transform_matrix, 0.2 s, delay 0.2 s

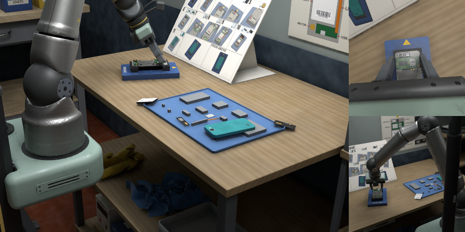R 490 242 62, 45 -20 -87, -43 -90 -1, 51. Camera -277 -1045 531, 49 77 -42, 84 -54 0
matrix: 0.784 -0.426 0.452 0.490 -0.375 -0.905 -0.203 0.242 0.495 -0.011 -0.869 0.062; gripper: 0.051

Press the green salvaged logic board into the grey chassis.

matrix: 0.784 -0.426 0.452 0.493 -0.375 -0.904 -0.203 0.247 0.495 -0.010 -0.869 0.062; gripper: 0.041
